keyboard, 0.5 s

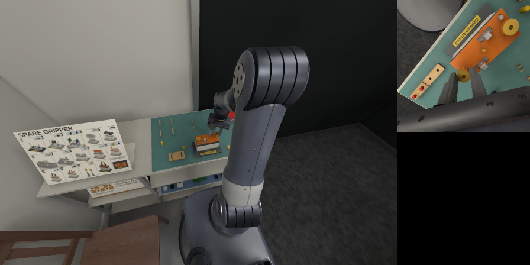R 108 582 457, 0 100 0, -95 0 30, 24. Base. Head -13 52. Camera 732, 1 79 62, 100 -1 0

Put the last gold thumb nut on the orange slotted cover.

> f2 w1 x24
